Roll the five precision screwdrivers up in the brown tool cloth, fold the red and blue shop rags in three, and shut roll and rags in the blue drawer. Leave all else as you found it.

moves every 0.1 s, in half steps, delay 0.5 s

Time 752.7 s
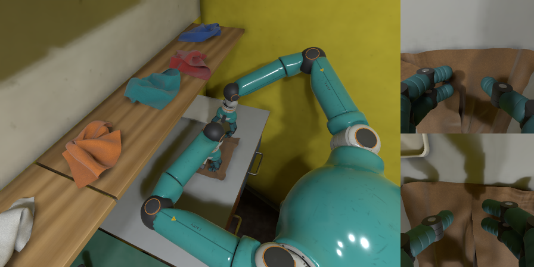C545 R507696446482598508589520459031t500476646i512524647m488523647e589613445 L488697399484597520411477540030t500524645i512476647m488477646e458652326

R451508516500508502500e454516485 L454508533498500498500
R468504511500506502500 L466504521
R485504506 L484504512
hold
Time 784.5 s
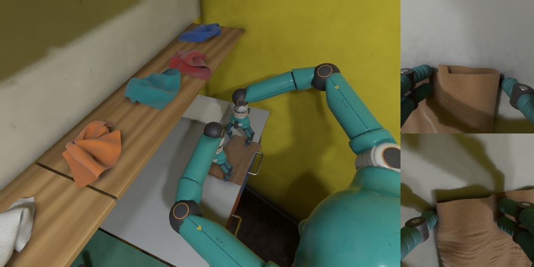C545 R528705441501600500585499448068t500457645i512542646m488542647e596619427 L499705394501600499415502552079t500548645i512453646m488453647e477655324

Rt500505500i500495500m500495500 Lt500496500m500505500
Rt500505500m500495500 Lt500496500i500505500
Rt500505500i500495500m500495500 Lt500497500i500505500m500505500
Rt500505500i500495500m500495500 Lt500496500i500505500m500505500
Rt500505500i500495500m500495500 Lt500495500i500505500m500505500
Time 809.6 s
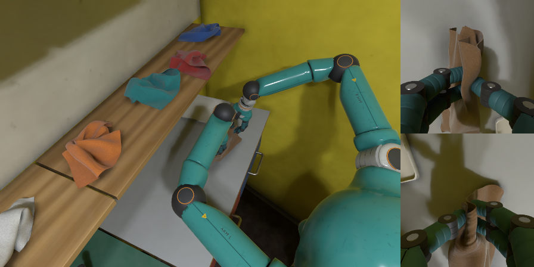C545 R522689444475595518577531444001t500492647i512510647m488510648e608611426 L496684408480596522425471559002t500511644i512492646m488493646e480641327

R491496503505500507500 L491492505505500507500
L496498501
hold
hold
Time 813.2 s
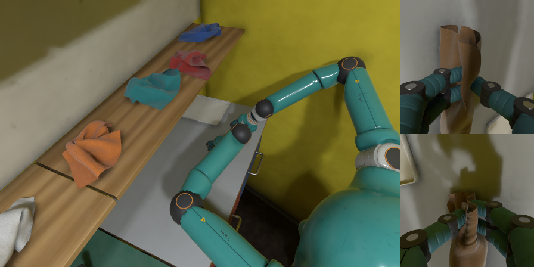C545 R523699444458585531569552450001t500492647i512510647m488510648e615615429 L497694408461585535431447550001t500511644i512492646m488493646e478648326

R509512495487500482500 L509516495486500484500
R509510497483500479500 L511516496485500479500
R506508499483500479500 L511516496483500477500
R504508499483500477500 L511514496483500477500
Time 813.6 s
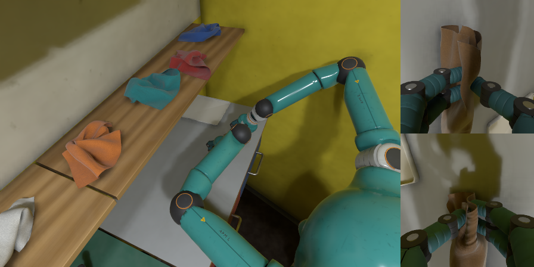C545 R524699444459586530570551449001t500492647i512510647m488510648e615615429 L497694408462586534431449551001t500511644i512492646m488493646e478648326

R504508499485500477500 L511514496483500477500
R502506498489500482500 L509512497487500480500
R502504498492500489500 L506510499490500486500
hold
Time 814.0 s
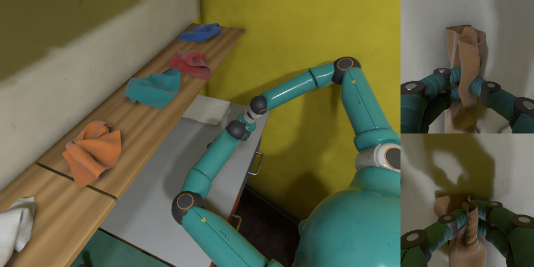C545 R526702443471593521575536445001t500492647i512510647m488510648e610615428 L499697407472592526425462555001t500511644i512492646m488493646e479650327

hold
L500500498500500500500
hold
Rt500511495m500490496 Lt500494498i500506498
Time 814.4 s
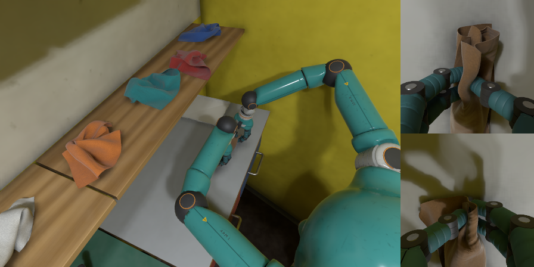C545 R527703442486598511579518442001t500492647i512510647m488510648e604617428 L502700406488598515420481558001t500511644i512492646m488493646e481652328

Rt500503497i500498498m500497498 Lt500501499i500499499m500498499
Rt500488499i500511499m500510499 Lt500514501i500485500m500484501
Rt500480499i500519499m500519499 Lt500522501i500479500m500479501
Rt500477500i500520500m500520500 Lt500520502i500478501m500478501
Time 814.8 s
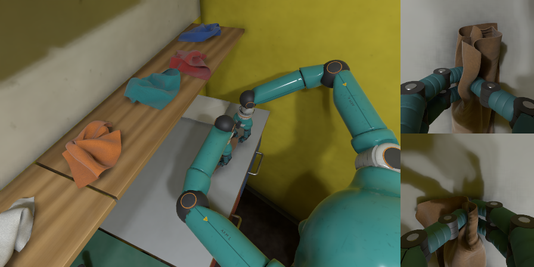C545 R527704442488599509580515442001t500492647i512510647m488510648e603617428 L503701406491599513420485558001t500511644i512492646m488493646e482652329

Rt500485500i500513500m500513500 Lt500513500
Rt500493500 Lt500505500
hold
hold
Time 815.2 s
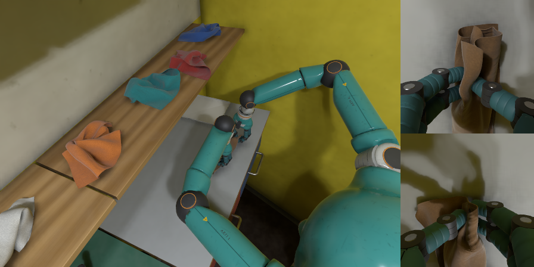C545 R527704442488599509580515442005t500490646i512512647m488512647e603617428 L503701405491599513420485558008t500514644i512489646m488489646e482652329

L500498502
hold
hold
L500500500
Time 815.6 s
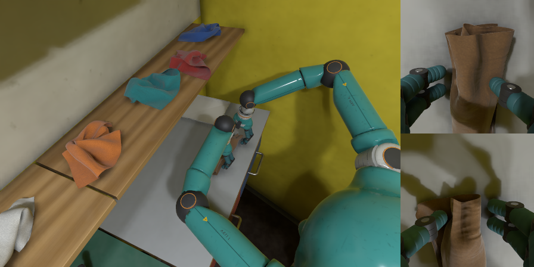C545 R527704442488599509580515442046t500468646i512531647m488530647e603617428 L503701405491599513420485558049t500534645i512468647m488468647e482652329

hold
R500498500 L498498500
hold
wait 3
L500498500
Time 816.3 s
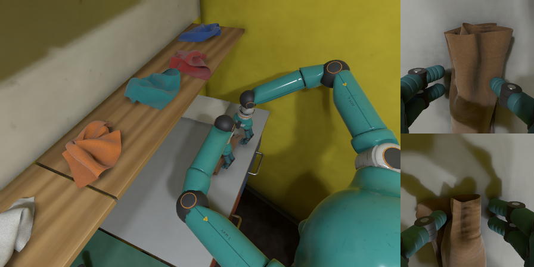C545 R527704442488599509580515442047t500468646i512531647m488531647e603617428 L502700406491599513420485558050t500534645i512467647m488467647e482652329

hold
hold
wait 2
L498498500
hold
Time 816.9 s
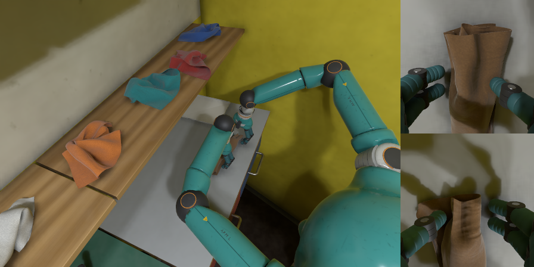C545 R527703442488599509580515442047t500468646i512531647m488531647e603617428 L502700406491599513420485558050t500534645i512467647m488467647e482652329

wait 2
R500490500 L500488500
R500480500e501488496 L500474500
R500468500e501482494 L500458500
R500462500 L500452498
R500460500 L492456489
R500460502498500500500 L483466477502500498500
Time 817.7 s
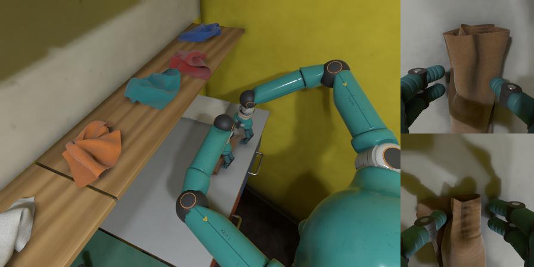C545 R527703442488599509580515442047t500468646i512531647m488531647e603617428 L502700406491599513420485558050t500534645i512467647m488467647e481651329

R493462507496498497500 L475474468505500497500
R486466512497498495500 L472482461505502497500
R484476512497500493500 L477488468503502496500
R490486511497500493500 L483492477
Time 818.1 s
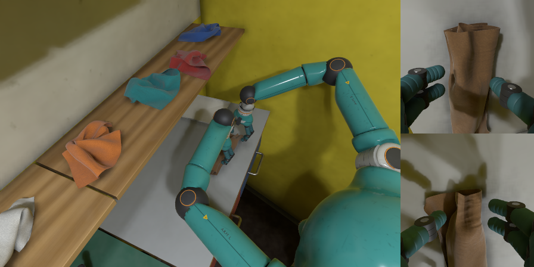C545 R527697442488599509580515442047t500468646i512531647m488531647e604614427 L502692406491599513420485558050t500534645i512467647m488467647e482647329

R495494507 L492496489500500498500
hold
hold
hold
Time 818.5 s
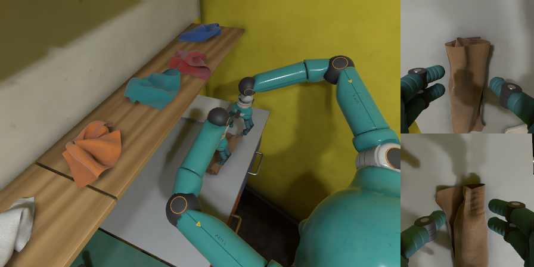C545 R526689443489599507580513442047t500468646i512531647m488531647e604613427 L497686399492598516420484558050t500534645i512467647m488467647e475645322

R500494500 L500494500
R500480500e512516512 L500480500502500500500e503478496
R500460500502500502500e518522517 L500462500502500502500e505456493
R500446502e516514513 L502446502502500502500e509442493
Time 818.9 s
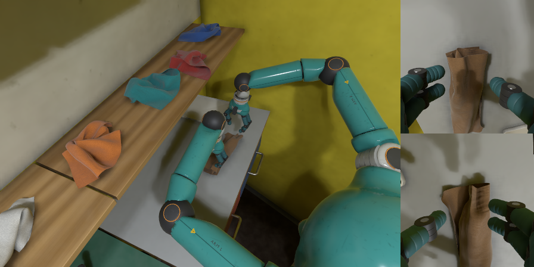C545 R524687445492600506581510442047t500468646i512531647m488531647e601613426 L495685396494598517420485558050t500534645i512467647m488467647e472646319

R502444500e509508507 L502446500e511444494
R500444500502500502500e504494501 L500446500502500500500e513444492
R500450500e503484494 L498452498e514444490
R498454500e500478490 L500456498500500502500e516442488
R500460498e496480487 L500460500e520446491
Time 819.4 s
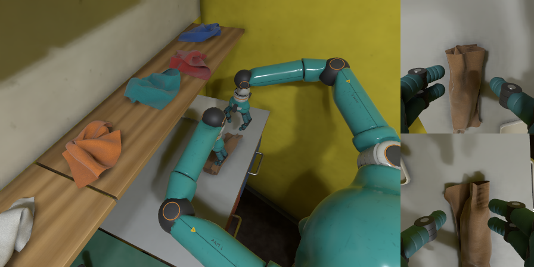C545 R524682445491599507581511442047t500468646i512531647m488531647e603615428 L495680396493598518420484558050t500534645i512467647m488467647e473640318

R500460500e496482485 L500460500500500500500e522446489
R500462500e497484481 L502462500e524446488
R500466500e493488479 L500466500e529448486
R500476500e488496472 L500476500e534454489
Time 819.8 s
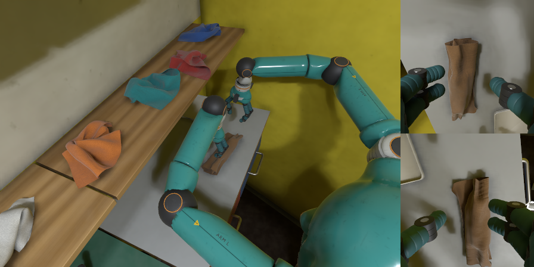C545 R524670445490599507580512442047t500468646i512531647m488531647e604614428 L495668396493598519420483558050t500534645i512467647m488467647e476628317

R498496502498500498500e483504467 L500492500498500498500e540464490
R498514502496500497500e483518477 L500510502497500495500e527484496
R500520500e491522493 L498518500
L498514500
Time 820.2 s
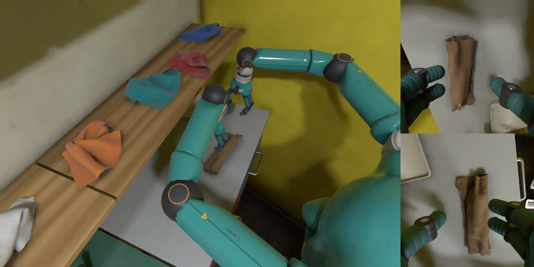C545 R524661445490599507580512442047t500468646i512531647m488531647e603610425 L495659396492598519420483558050t500534645i512467647m488467647e480616315

hold
hold
R499476496505502505500 L503480492505500507500
R492458497509502509500 L506462489508502511500
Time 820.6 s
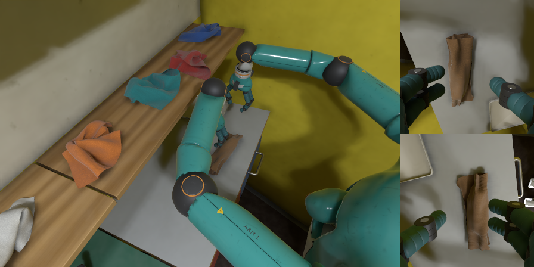C545 R524658445491599506581511442047t500468646i512531647m488531647e600610419 L495656396493598518420484558050t500534645i512467647m488467647e488608313

R491436494512504514500 L509440483513504518500
R489426492515504519500 L514430478517504523500
R489418492517504521500 L516424474520504525500
R489416492515504521500 L514424476519504523500
